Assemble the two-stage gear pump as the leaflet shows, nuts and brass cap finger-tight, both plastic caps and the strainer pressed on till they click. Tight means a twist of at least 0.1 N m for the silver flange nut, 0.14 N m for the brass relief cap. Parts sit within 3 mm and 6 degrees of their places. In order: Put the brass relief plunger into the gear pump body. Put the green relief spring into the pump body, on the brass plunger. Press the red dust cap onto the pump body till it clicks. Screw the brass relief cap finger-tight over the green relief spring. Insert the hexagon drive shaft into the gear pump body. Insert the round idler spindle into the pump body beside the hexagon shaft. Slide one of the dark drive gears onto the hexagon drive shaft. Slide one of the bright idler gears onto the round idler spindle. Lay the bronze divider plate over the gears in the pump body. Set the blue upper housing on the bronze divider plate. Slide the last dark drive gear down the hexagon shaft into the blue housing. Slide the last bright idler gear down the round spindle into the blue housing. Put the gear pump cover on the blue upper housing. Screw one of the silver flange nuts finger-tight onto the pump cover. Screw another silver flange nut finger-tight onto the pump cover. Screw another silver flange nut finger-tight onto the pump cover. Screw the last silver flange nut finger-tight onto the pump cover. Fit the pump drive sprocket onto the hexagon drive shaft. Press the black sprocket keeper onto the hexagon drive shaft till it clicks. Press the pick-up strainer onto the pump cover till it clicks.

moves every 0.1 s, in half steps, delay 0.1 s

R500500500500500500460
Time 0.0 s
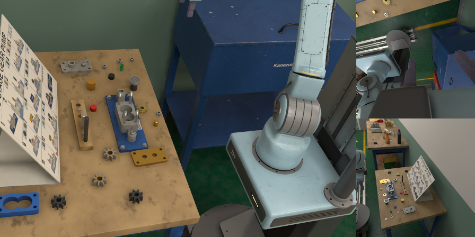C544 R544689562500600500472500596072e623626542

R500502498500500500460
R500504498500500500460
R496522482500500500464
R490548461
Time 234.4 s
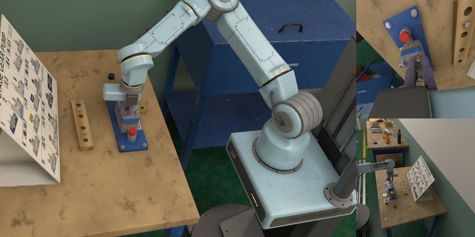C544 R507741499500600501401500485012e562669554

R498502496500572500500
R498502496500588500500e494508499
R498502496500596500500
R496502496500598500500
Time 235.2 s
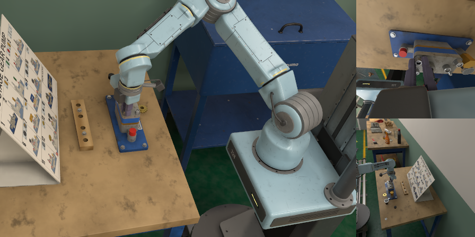C544 R506741497501600501451499587012e561670553

R494502499500604500500
R494502499500602500500e498512504
R494502501500602500500
R496502502500604500500
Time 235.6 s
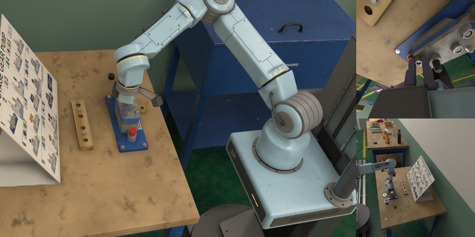C544 R505741497501600501525499597012e560672553

R496502504500602500500
R496502504500598500500e499512508
R498502504500590500500
R498502504500572500500
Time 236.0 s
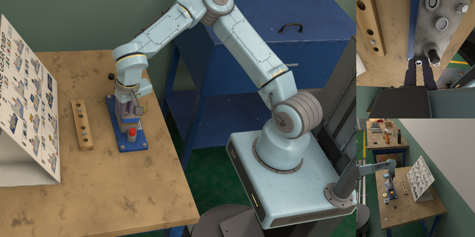C544 R504741498501600500580499560012e560673554

R500502502500550500500
R500502502500526500500
R500502500500510500500
hold
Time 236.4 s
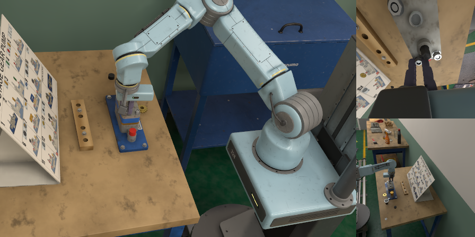C544 R504741498501600500599499516012e560674555

hold
R500502500500498500510
R500500500500498500504
R500498500
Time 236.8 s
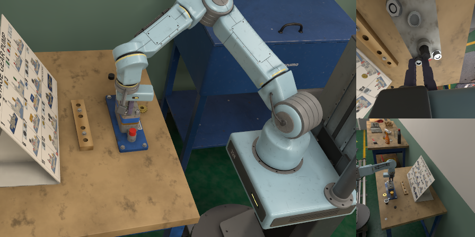C544 R504741498501600500599499515013e560674555

R498486500
R496478500500494500503
R496484498500476500500
R498496496498454500500
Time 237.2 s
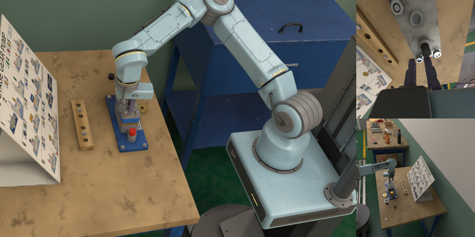C544 R503739498501600500599499517019e560672554

R501500494498428500500e498502498
R503500494500408500500
R505500492500400500500
R507500495500398502500
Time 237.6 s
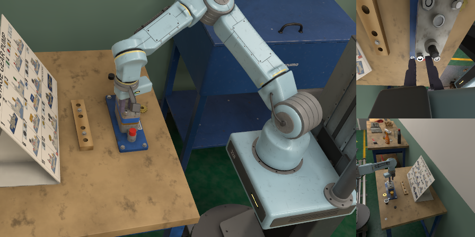C544 R503738497502600499578499562019e560672553

R508500497500396502500e502496500
R508500497500396500500e500498500
R508500499500398500500e502496500
R508500501500398500500e504494500
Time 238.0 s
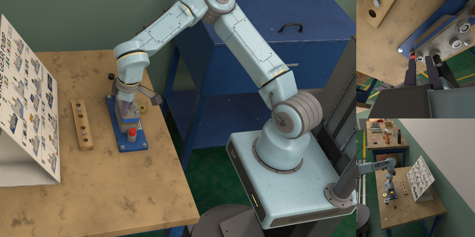C544 R505738496502600500513500599019e560670553

R508500503500398500500e506492501
R508500503500396500500e506494503
R508500505500398502500e508496505
R505500507500402502500e508496505
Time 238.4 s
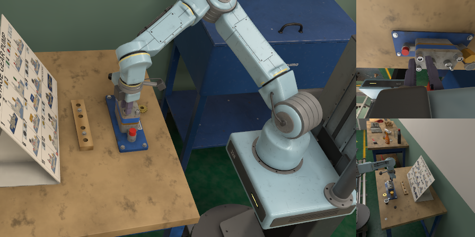C544 R507738496502600501440500580019e561669553

R503500508500404500500
R503500508500402500500
R501500506500412500500
R499500506500434500500
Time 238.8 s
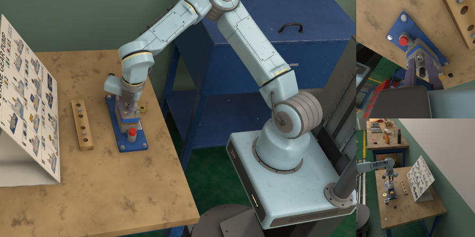C544 R507738498500600501402500519019e563668554

R498506504500458500500e500506504
R496516502500482500500
R496520500500496500481
R496512498
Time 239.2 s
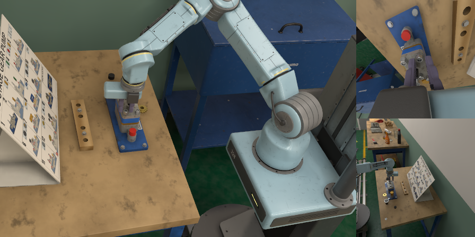C544 R507740499500600501401500485019e563669554

hold
hold
hold
hold
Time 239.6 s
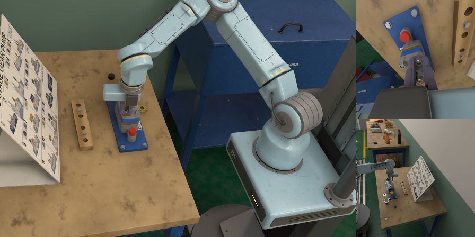C544 R507741499500600502401501485012e562669554

R500500500500514500500
R500500498500544500500
R498500496500572500500e496508502
R498500496500590500500
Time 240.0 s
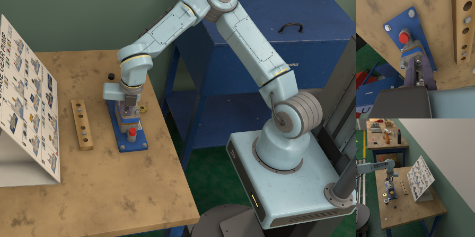C544 R507741498500600502400500499012e562669554

R498500496500594500500
R496500496500596500500
R496500496500598500500e494508499
R496500498500600500500
